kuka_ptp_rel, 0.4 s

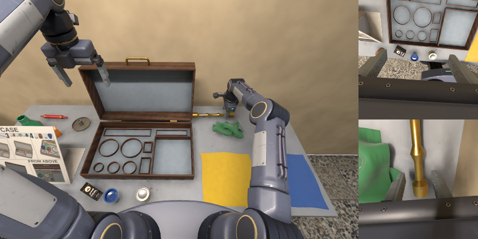R joints 12 77 10 34 -32 63 -89, 697 -282 55, 10 0 -99, 99 2 10, 46. L joints -5 13 3 70 -21 99 5, 448 282 481, 0 0 -100, 0 -100 0, 110. Torso joints 593. Base. Head 0 52. Camera 49 0 800, 62 0 -79, 0 -100 0

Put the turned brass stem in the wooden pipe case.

R: PTP_REL {A1 -3.32, A2 -0.16, A3 1.00, A4 3.10, A5 -2.16, A6 -0.95, A7 5.64}
R: GRIP(46.1)
L: PTP_REL {A1 -0.04, A2 0.00, A3 0.01, A4 -0.13, A5 -0.01, A6 0.13, A7 0.01}
